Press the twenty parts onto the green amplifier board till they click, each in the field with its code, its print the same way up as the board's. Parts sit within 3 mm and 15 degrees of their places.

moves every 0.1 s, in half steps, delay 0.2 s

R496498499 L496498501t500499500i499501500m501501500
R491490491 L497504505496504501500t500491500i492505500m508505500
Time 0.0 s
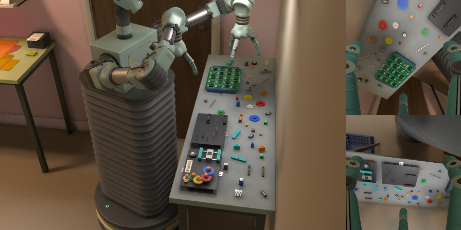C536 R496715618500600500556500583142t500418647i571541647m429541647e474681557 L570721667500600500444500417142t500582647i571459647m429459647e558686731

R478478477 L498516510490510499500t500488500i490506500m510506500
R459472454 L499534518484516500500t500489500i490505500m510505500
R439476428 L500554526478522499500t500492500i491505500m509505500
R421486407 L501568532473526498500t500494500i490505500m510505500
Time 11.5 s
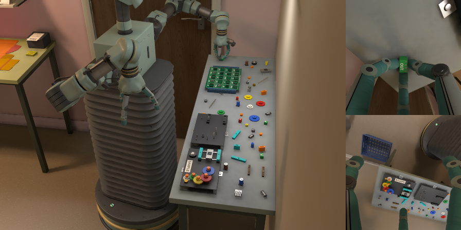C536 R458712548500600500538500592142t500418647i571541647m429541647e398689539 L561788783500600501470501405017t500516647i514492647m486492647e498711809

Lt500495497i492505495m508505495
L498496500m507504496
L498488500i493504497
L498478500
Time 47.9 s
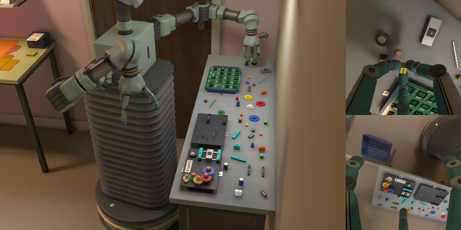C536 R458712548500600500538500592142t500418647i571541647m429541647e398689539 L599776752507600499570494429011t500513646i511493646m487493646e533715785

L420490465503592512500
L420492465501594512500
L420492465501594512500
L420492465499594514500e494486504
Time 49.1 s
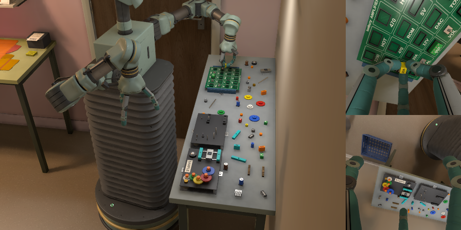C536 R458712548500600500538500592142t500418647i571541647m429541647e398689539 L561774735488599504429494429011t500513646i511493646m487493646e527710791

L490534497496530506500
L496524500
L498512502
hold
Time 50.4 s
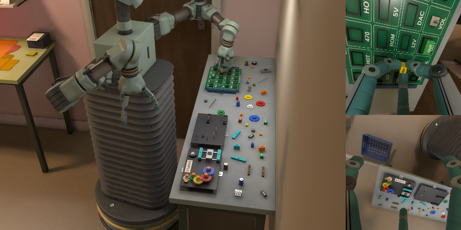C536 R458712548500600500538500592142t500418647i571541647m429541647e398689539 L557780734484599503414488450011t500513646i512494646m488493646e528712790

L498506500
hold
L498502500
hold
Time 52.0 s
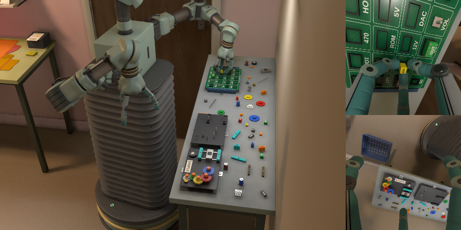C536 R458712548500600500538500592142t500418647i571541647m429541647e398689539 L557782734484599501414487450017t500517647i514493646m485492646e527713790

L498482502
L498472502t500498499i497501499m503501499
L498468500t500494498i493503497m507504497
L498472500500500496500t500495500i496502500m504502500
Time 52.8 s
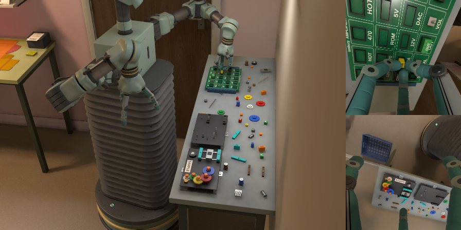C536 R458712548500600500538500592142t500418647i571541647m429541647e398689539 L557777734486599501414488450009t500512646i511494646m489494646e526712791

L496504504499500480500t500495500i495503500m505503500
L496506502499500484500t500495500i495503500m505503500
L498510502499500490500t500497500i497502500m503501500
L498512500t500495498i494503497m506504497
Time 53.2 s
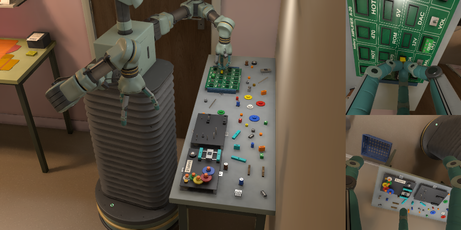C536 R458712548500600500538500592142t500418647i571541647m429541647e398689539 L557777734496600501414497450002t500508647i508495647m492496647e523712794

L498516500t500494497i493504496m507504496
L498518500
L498524502t500493497i492505496m508505496
L498530502t500492496i491505495m509505495
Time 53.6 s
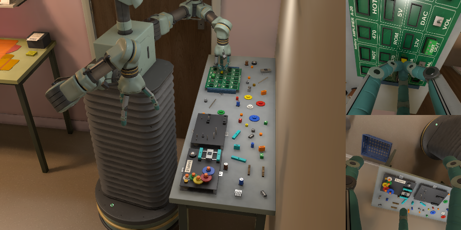C536 R458712548500600500538500592142t500418647i571541647m429541647e398689539 L558778734500600500413500450000t500507647i507496648m494496647e522713795

L498536502
hold
L500534504
hold
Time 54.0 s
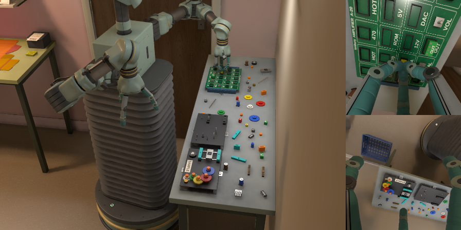C536 R457712548500600500538500592142t500418647i571541647m429541647e399689539 L557779734501600500414501450000t500507647i507496648m495497646e522713795

hold
hold
L500512504
L500490502t500493497
L500464500500502502500t500498498i495503497m504502499
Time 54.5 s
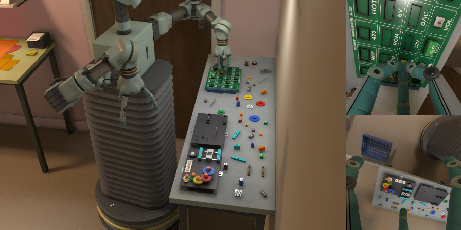C536 R457712548500600500538500592142t500418647i571541647m429541647e399689539 L557779734501600500414501450000t500507647i507496647m495497645e523713795

L502442492498504500500t500506499i504498498m495497500
L511440459496508498500t500511499i509495499m490495500
L521454419494512496500t500511500i509495500m490494500
L535478384494516496500e583480415
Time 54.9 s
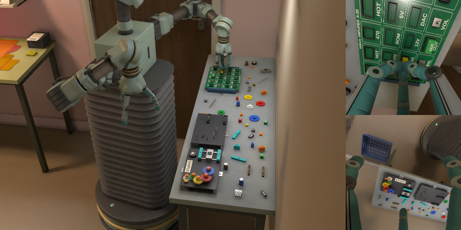C536 R459712548500600500538500592142t500418647i571541647m429541647e399689539 L558774733500600500413500451002t500510646i508496646m493496646e523712794

L544492366494516496500e590488401
L548502363494516496500e587490393
L546504363494516496500i501499500e581496385
L546504363494516494500e573502382
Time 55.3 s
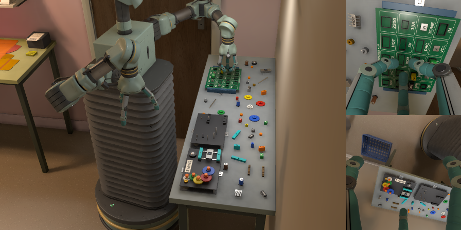C536 R458712548500600500538500592142t500418647i571541647m429541647e398689539 L565770712502600496409501459022t500519647i516491647m484490647e537709779

L545502362494516494500
L545502362494516494500
L545502362494518494500
L547504363494518494500
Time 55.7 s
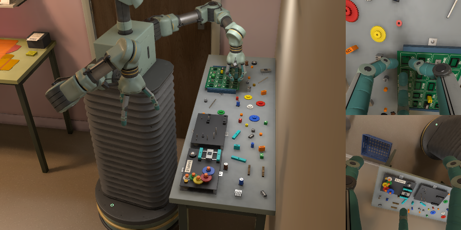C536 R458712548500600500538500592142t500418647i571541647m429541647e398689539 L572771692504600494406502467023t500519647i516490647m484490647e546709765

L546504365492518494500
L546504365492516494500
L546502365494516494500
L546502365495516492500
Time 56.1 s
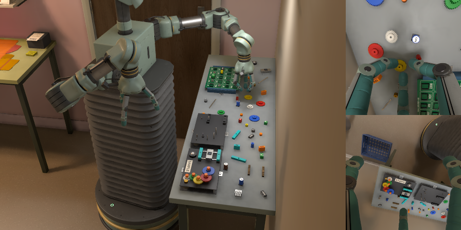C536 R458712548500600500538500592142t500418647i571541647m429541647e398689539 L580772669506599490403504476023t500519647i516490647m484490647e553710744

L544504364495516492500
L544504366495516492500
L544504370494516494500
L539508384494514494500
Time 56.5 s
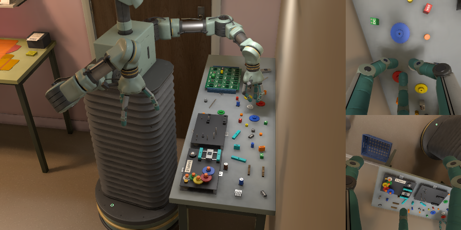C536 R458712548500600500538500592142t500418647i571541647m429541647e398689539 L588773646509599487401507485023t500519647i517490647m484490647e556711722

L532514404494512494500
L522526435496510494500
L512534467
L505530490498504496500
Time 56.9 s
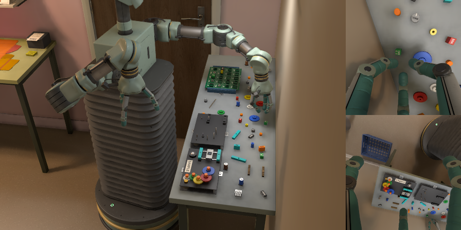C536 R458712548500600500538500592142t500418647i571541647m429541647e398689539 L595775627510598484401509493023t500519647i517490647m484490647e552713699

hold
hold
hold
hold
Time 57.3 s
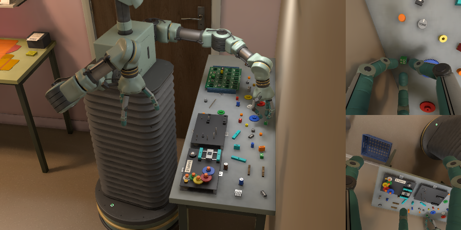C536 R458712548500600500538500592142t500418647i571541647m429541647e398689539 L596780624512598483401511495023t500519647i517490647m484490647e550716693

hold
hold
hold
L498498506
hold
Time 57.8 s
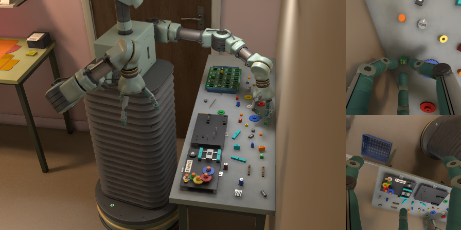C536 R458712548500600500538500592142t500418647i571541647m429541647e398689539 L596780624512598483401511495023t500519647i517490647m484490647e550716693

hold
hold
L500504502508500496500
L502510498515502491500
L502516494521502485500
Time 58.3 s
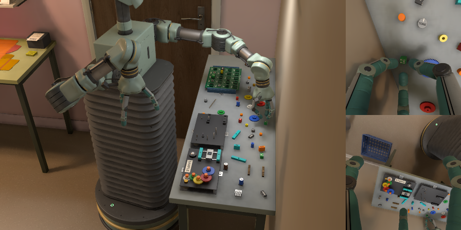C536 R458712548500600500538500592142t500418647i571541647m429541647e398689539 L596780624512598483401511495023t500519647i517490647m484490647e551716694

L502518492523502485500
L500522496517500489500
L500524500
L498526504
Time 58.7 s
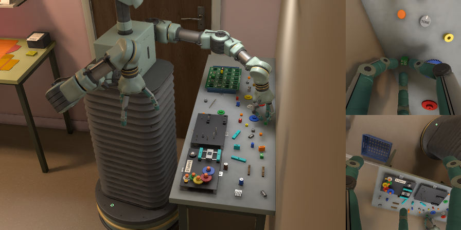C536 R458712548500600500538500592142t500418647i571541647m429541647e398689539 L597783623518598492402517498023t500519647i517490647m484490647e548716687

L498520504
L498512504
hold
hold
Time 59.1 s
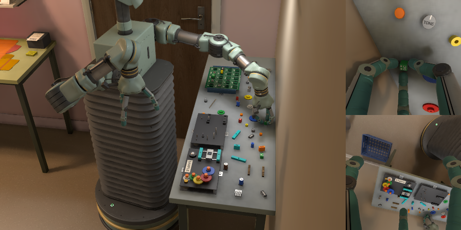C536 R458712548500600500538500592142t500418647i571541647m429541647e398689539 L597787623520598496402520498023t500519647i517490647m484490647e546719684

Lt500496500i496502500m504502500
Lt500495500i495503500m504503500
Lt500495500m504503500
Lt500495500i495503500m505503500
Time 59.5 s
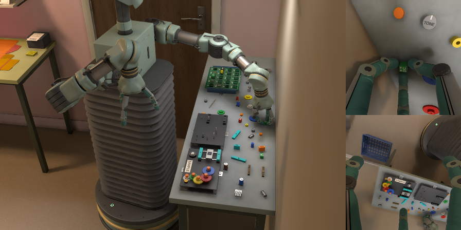C536 R458712548500600500538500592142t500418647i571541647m429541647e398689539 L597788623520598496402520498017t500516647i514492647m486491647e546719683

Lt500498499i497502498m503501499
Lt500495497i493505495m507504496
L498496504t500495497i492506495m507504495
L498488504i492505496
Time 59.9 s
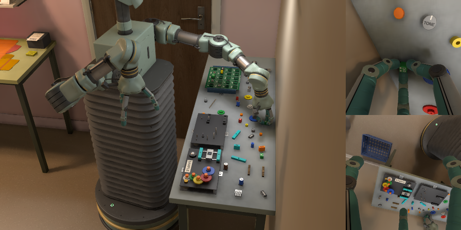C536 R458712548500600500538500592142t500418647i571541647m429541647e398689539 L597788623520598496402520498014t500515647i513492647m487493647e546719683

L498478504m506503497
L498466504t500496498i495503497m504502498
L498460504
L496468504
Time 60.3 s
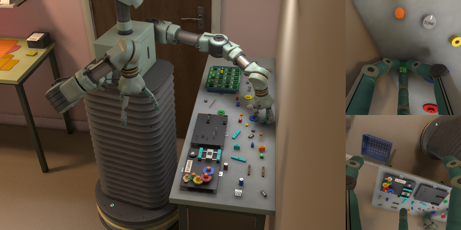C536 R458712548500600500538500592142t500418647i571541647m429541647e398689539 L597786623520598496402520498013t500515647i513493647m488493646e546718684

Li495503498
hold
L498496504
hold
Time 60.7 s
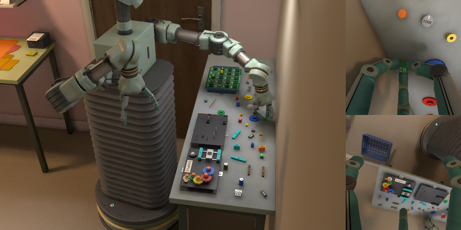C536 R458712548500600500538500592142t500418647i571541647m429541647e398689539 L597782623520598496402520498014t500515646i513492647m488493646e547715684

hold
L491482519
L484470539500498500500
Re504502498 L474468573498496500500e538478597
L462476598498494502500e540482625
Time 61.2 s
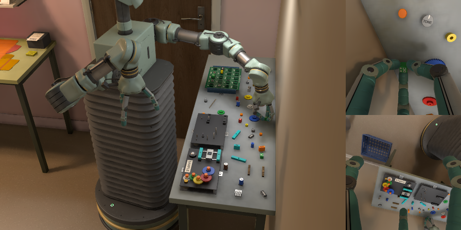C536 R458712548500600500538500592142t500418647i571541647m429541647e398689539 L597781624520598496402520498014t500515646i513492647m488493646e548714688

L455484619498494502500e537486643
L450488629498494502500e527486646
L448492633500494502500t500495498i494505497m505503498e517492641
L446492633500494502500i493505497e508494637
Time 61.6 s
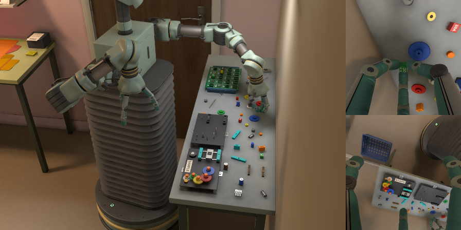C536 R458712548500600500538500592142t500418647i571541647m429541647e398689539 L592777636520598496402520495014t500515646i513492647m488493646e554711704

L446490631500494502500t500494497i493505496m506503497e498494634
L446494633500494502500e490496630
L448494633498492504500e480494633
L448492633e472492631
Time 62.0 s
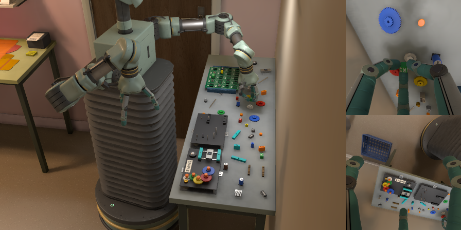C536 R458712548500600500538500592142t500418647i571541647m429541647e398689539 L583776660520598496402520491013t500515646i513493647m487493646e555709734

L448492633498492504500e464494630
L448492631500494502500e458496624
L448492633500492502500e450502621
L448492633500494502500
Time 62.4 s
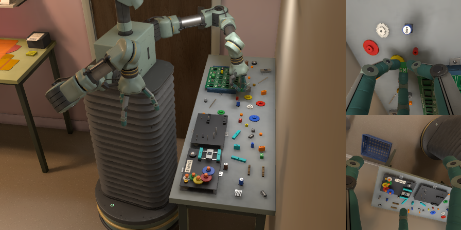C536 R458712548500600500538500593142t500418647i571541647m429541647e398689539 L575776679519598495402518488013t500515646i513493646m488493646e551708751

L448494633500492502500
L448494631500494502500
L448494631500492502500
L450492631500494502500
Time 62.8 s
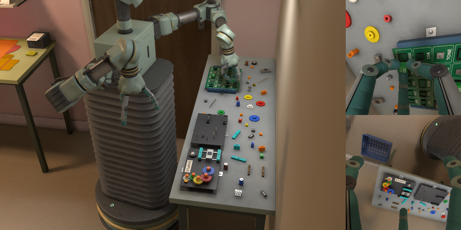C536 R458712548500600500538500592142t500418647i571541647m429541647e398689539 L566774704518598496403517483013t500515646i513493646m488493646e539708777

L448492631500492502500
L448492631500494502500
L450494627500494502500
L455498617500494502500
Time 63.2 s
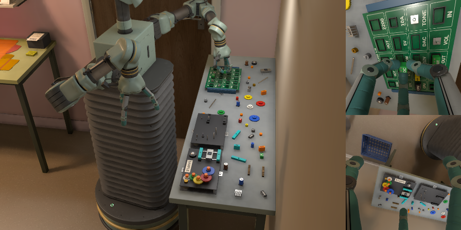C536 R458712548500600500538500592142t500418647i571541647m429541647e398689539 L559774722518598496403517480013t500515646i513493646m488493646e526710791

L462512596500494500500
L470526572500494500500e423522539
L481536543e457518521
L491538519
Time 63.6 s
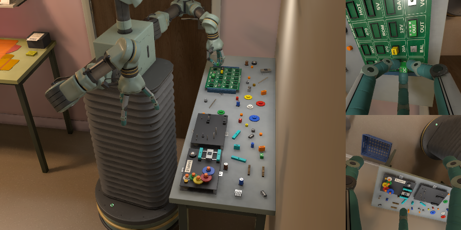C536 R458712548500600500538500592142t500418647i571541647m429541647e398689539 L551774742517598496404516476013t500515646i513493646m488493646e506713805

L498526506
hold
hold
hold
